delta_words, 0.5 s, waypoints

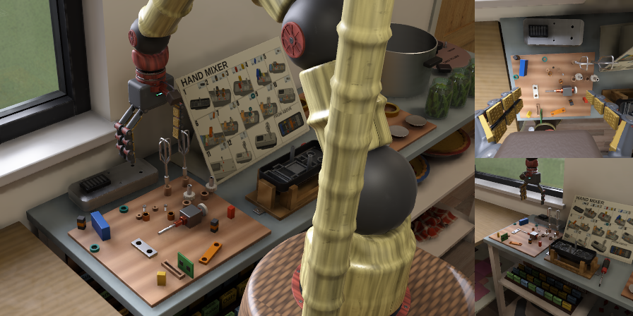R -155 821 1281, 0 100 0, 71 0 71, 132. Base. Camera 1038, 2 55 84, 100 -5 0

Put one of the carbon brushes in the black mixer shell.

R right 40 down 2 near 11 ccw 4 close 40 B500500500
